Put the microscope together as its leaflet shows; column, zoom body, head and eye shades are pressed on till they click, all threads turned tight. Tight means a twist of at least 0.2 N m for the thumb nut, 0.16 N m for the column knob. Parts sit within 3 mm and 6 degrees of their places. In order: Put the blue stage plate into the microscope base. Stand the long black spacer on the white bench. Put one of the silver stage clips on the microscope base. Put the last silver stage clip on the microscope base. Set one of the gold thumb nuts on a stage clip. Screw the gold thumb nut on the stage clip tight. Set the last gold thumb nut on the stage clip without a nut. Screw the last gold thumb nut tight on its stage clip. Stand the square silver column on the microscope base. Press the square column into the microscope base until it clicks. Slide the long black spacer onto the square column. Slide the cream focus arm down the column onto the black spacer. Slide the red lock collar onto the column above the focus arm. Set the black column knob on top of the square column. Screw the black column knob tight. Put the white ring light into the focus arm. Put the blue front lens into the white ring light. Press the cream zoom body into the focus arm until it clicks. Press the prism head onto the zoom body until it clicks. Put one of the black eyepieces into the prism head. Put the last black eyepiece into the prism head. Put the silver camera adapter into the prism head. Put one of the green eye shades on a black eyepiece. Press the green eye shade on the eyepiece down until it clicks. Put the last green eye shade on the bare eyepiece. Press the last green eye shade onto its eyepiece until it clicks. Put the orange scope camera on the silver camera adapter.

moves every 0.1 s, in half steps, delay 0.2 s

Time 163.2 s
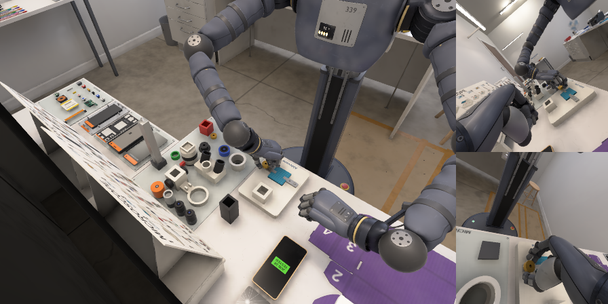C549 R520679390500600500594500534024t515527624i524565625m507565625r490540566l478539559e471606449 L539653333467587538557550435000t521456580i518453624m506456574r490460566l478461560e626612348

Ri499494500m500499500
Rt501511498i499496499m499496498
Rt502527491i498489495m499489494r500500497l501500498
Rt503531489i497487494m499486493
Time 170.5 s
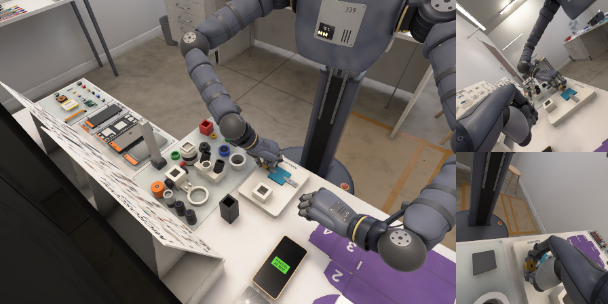C549 R520680391500600500600500505015t515530623i524560625m505562623r490540559l479540554e467607456 L539653333468587538557550435000t521456580i518453624m506456574r490460566l478461560e626612348

R503500502500580500500
R503500502498560499500
Rt508533485i493485493m499487494r499501499l500501499
Rt508525490i494489495m499490496
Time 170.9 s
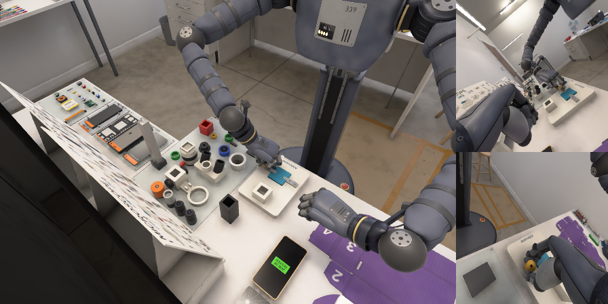C549 R520680391500600500595500468013t512531623i527556624m506562624r490541557l478541552e464606462 L539653333468587538557550435000t521456580i518453624m506456574r490460566l478461560e625612348

R503500499t509525490r500501499l500501499
R503500499500506500500t508531487i495484493m500488495r500502499
R502500501499532502500t507535483i495481491m500486493
R502502501501556503500t507537482i494480490m500486493
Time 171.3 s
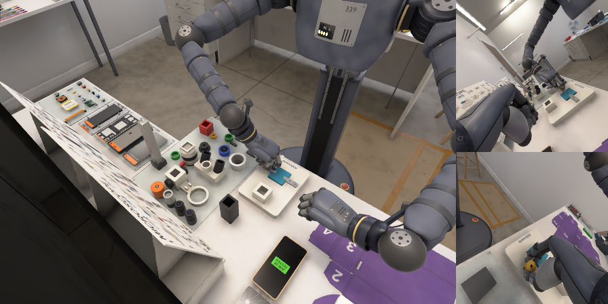C549 R520680390500600500593500464015t515530623i525558625m505562624r490542556l478542551e463606464 L539653333468587538557550435000t521456580i518453624m506456574r490460566l478461560e625612348

R502502501500564500500t506534484i494481491m500487494
R502500501500544500500t506527490i496483494m500490496
R498500499500518500500t501528488i501480492
Rt499525490i497483493m500491496
